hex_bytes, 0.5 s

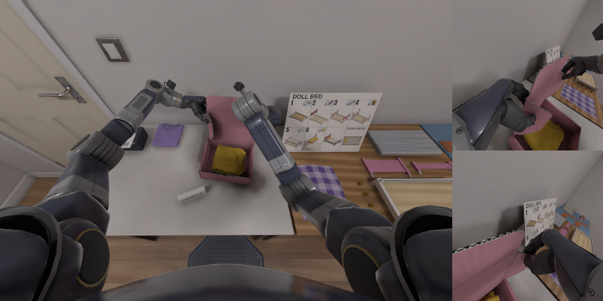R 155 478 457, 0 97 26, 90 -11 41, 0, tips 9 44 123, 22 51 124, 5 58 125, -10 43 56, -22 42 51. L -69 486 497, 61 61 -49, -63 0 -78, 26, tips 14 -26 124, 23 -68 125, 6 -66 125, -10 -41 62, -22 -40 56. Base. Head 0 56. Camera 1488, 0 83 56, 100 0 0

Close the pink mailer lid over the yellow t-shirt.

86475F8077757DA9ECFFF800800800800800800800800800800800800800800800800800800800800800E7080A7C37F58008137FA7FF8217F3800800800800800800800800800800800
